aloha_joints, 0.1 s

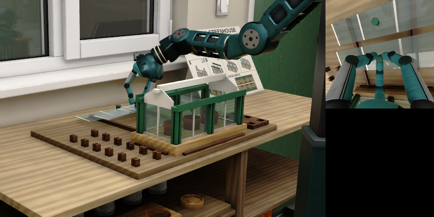R joints -52 37 52 46 -49 117, 390 530 981, 5 32 -95, 9 -95 -31, 11, tips 0 -15 152, 12 7 152, -11 6 151. Torso joints 832. Base. Camera -1211 400 1380, 97 3 -25, 4 -100 3
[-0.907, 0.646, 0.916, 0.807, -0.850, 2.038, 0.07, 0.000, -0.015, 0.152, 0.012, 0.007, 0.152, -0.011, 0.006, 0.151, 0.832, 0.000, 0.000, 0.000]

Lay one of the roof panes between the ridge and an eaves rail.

[-0.909, 0.612, 1.168, 0.661, -1.077, 2.289, 0.00, 0.000, 0.000, 0.145, -0.005, -0.004, 0.141, 0.004, -0.003, 0.142, 0.832, 0.000, 0.000, 0.000]
